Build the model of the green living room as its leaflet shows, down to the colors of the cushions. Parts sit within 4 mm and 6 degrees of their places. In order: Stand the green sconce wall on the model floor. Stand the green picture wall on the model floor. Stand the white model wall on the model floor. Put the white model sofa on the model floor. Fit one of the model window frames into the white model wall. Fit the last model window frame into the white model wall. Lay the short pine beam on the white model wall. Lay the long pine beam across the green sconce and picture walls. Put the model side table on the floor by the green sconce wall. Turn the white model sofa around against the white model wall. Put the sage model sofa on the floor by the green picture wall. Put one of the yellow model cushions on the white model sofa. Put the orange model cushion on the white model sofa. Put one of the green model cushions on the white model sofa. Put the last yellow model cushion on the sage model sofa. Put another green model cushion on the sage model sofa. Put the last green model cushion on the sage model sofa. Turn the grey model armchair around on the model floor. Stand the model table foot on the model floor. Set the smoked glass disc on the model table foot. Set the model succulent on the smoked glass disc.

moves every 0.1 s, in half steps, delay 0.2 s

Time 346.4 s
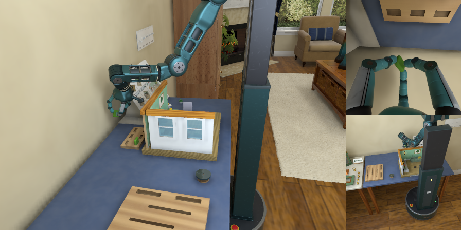C526 R425624518460590514442486420025t500474652i509505647m477513653e500571518

R572424498530446501500
R591424495530448501500
R602428493530450501500
R606438494527456498500
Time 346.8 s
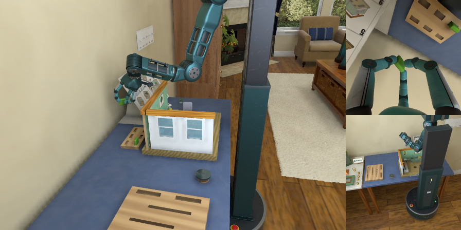C526 R437608519454588514480505402025t500474652i509505647m477513653e517579520

R607452493524458499500
R609466494521458499500
R609478497519458495500
R599494504516462492500
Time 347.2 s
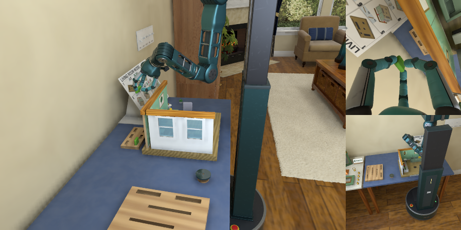C526 R460594518449585515515525404025t500474652i509505647m477513653e537583528

R584510510512468491500
R563528514507478488500
R545546517505490484500
R532570520503502480500
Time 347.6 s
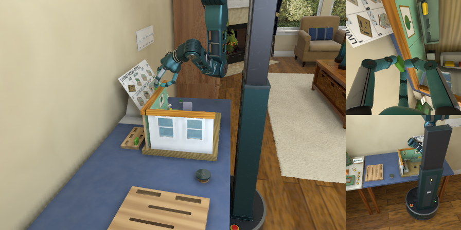C526 R482592519449585511541536416025t500474652i509505647m477513653e551582545

R523588523500514477500
R514598524497524478500
R507600523497528478500
R500590520499528482500
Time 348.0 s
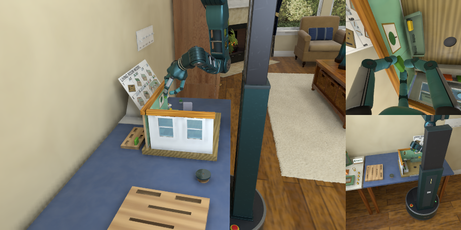C526 R490609524463592514544531416025t500474652i509505647m477513653e558580552

R495574516498524486500
R493554512499518489500
R494538508501514493500
R495520503
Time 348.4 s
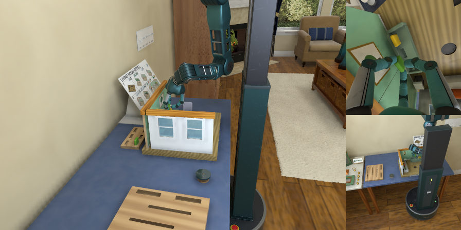C526 R490628529479596518531524408025t500474652i509505647m477513653e557581545

hold
R502498501500500500500
hold
R500500500
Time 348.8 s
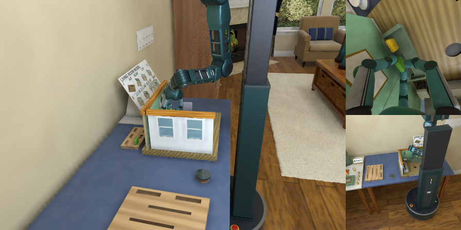C526 R490632529482596520527524407025t500474652i509505647m477513653e556582543

R498506499498500496500
R497512498498500493500
R498514499
R498512499
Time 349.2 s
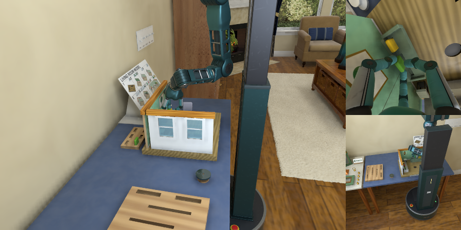C526 R490633529484597519527523407025t500474652i509505647m477513653e556582542

hold
R500502497497500500500
R500504497494500501500
R499506502494500501500
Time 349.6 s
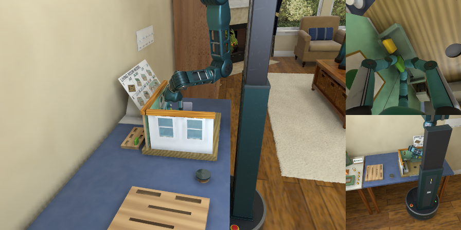C526 R489635529485597519528522406025t500474652i509505647m477513653e555582542

R499504502
R500502500
hold
hold
